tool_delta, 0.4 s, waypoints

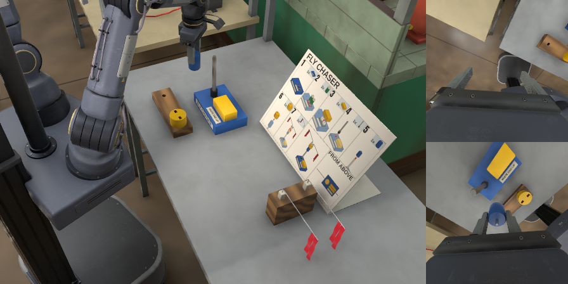R -54 883 1197, -1 100 0, -35 0 -94, 39. L -395 816 1377, 0 100 0, 69 0 -72, 110. Base. Camera 1109, 1 73 68, 100 -1 0

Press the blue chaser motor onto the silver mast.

R545465447500501492490 L500500500500500500500 B500500500
